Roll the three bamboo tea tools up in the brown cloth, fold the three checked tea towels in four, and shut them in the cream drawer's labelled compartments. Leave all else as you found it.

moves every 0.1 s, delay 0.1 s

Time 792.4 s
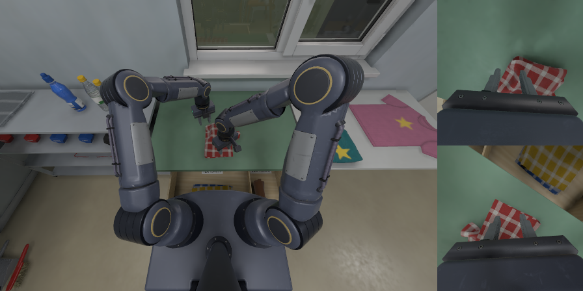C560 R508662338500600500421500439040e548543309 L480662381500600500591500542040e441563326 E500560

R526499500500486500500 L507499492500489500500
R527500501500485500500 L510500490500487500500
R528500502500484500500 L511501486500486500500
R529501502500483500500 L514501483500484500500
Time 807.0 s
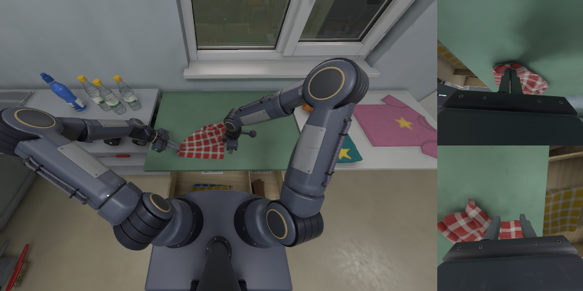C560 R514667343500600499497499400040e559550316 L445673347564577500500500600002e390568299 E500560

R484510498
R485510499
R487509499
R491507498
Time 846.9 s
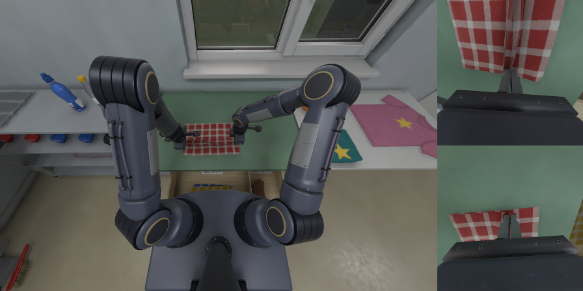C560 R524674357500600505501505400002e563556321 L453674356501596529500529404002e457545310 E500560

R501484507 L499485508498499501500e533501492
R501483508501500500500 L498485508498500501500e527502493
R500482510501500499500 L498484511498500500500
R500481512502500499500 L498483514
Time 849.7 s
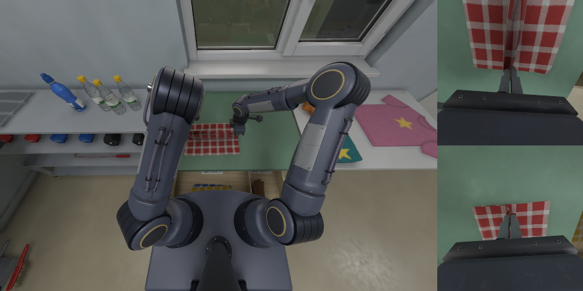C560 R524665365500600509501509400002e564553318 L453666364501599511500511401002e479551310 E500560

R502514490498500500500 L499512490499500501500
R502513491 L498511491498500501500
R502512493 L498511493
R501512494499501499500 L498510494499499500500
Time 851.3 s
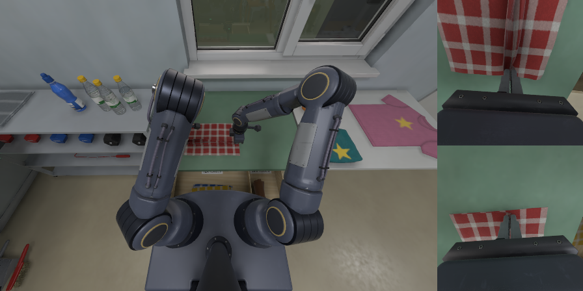C560 R524676359499600504501504400002e562558323 L453676357500600507500507400002e479554313 E500560

R502500493497500499500 L498500493
R502501494497500499500 L498500494
R502501495 L498500495
R502503497
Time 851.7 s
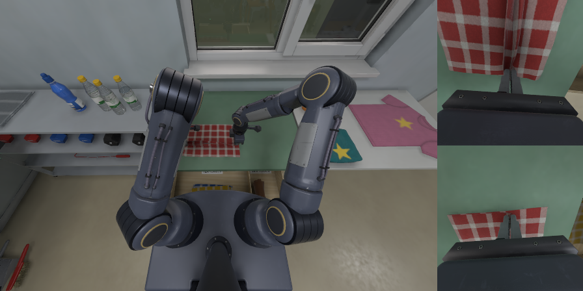C560 R524677357500600501501501400002e563558323 L453676355500600507500507400002e478553313 E500560

R502504498 L498500499
R502505499e504506504
R502504499499500500510e504506504 L498500499500500500510
R502503499499500500505e501504502 L498500498500500500506
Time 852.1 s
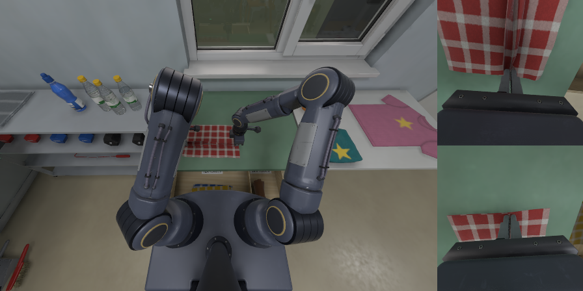C560 R524678356500600500501500400002e563559324 L453676355501600507500507400002e478553313 E500560

R502503498500500499508e499502502 L498500497500499501512
R501502497e499502502 L499500496
R500502496500500500508e498501501 L501499495500500500514
R500502496 L500499495
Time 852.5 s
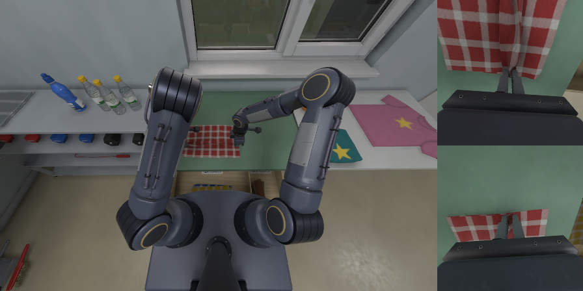C560 R524678356500600500500500400006e564559324 L452676353500600507501507400007e477553313 E500560

R500502495499500499515 L500499495500500500518
R500502497 L500500495
R500502497500500500506 L500500495500500500507
R500502496 L500499495
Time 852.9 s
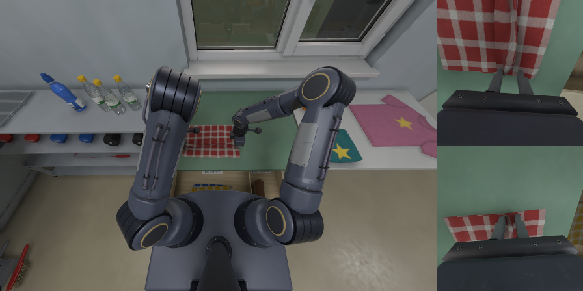C560 R524678354500600500500500400026e564559323 L452676351500600507501507400036e477552312 E500560

R500502496500500500505 L500499495500500500508
R500502495 L500499495
R500502496499500500505 L500499495500500500507
R500502495 L500499495
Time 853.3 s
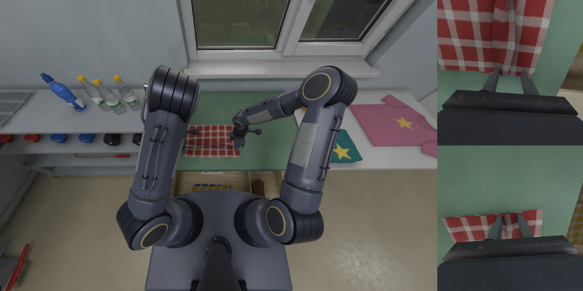C560 R525678353500600500500500400036e563558323 L452676350500600507501507400051e477551311 E500560

R500502496500500500505 L500500495500500500508
R500502495 L500500495
R499502496 L500499495
hold
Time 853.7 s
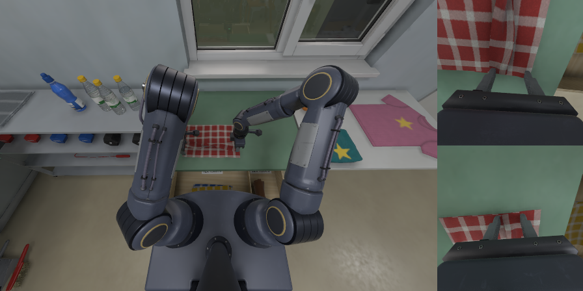C560 R525678352499600501500501400042e563558322 L452676348500600507501507400060e476550311 E500560

hold
hold
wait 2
R500498498 L500497499500500500496
R500495498 L500494499499500500492
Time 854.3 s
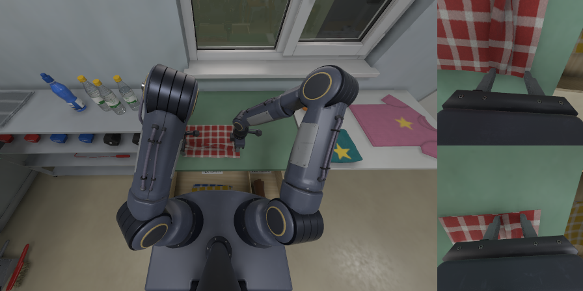C560 R524678352500600501500501400042e563557322 L452676347500600507501507400060e476550310 E500560

R500492499 L500492499498500500500
R499490500 L500492499498500500500
R499492500 L500495500498500500495
R499495500 L501497502498500500492
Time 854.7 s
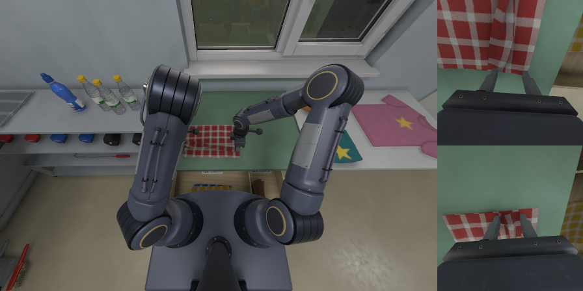C560 R524675351500600500500500400042e564556321 L452673347500600504501504400047e478549309 E500560

R497498501 L504499505499500500491
R495499503500499500505 L506500509499500500500
R493499504 L508500513499500500492
R492499505500500500500 L509500516499500500500
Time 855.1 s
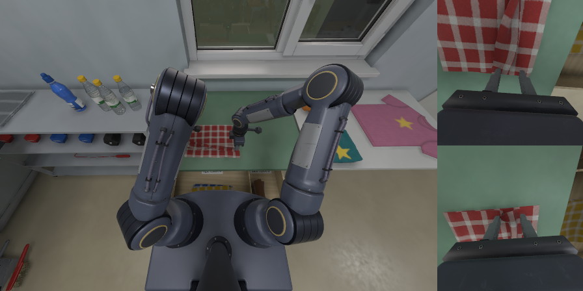C560 R523674353500600500501500400042e564556321 L454672351500600502501502400032e480551309 E500560

R491499505 L511500517499500500492
R491499504500500500505 L511501517
R493499504 L509501514499500500492
R494499503 L507501511
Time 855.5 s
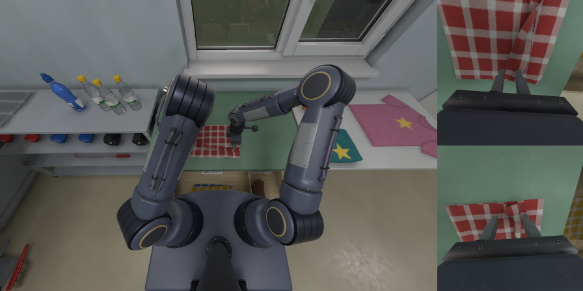C560 R519674355500600500501500400052e562557322 L459673358500600500501500400016e484555311 E500560

R497500502 L504501507
R498501500 L502502503
R500503499 L501504501
R500505499 L500505500
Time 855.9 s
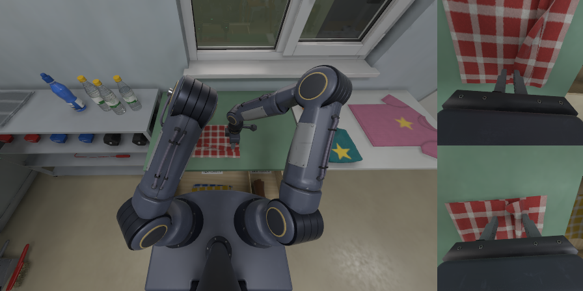C560 R518674356500600500501500400052e561558323 L460674361500600500501500400014e485558313 E500560

R500507499 L500507499e502506504
R499507500 L500508499e502507505
R500506500 L499507499e501506505
R500505499 L499506499
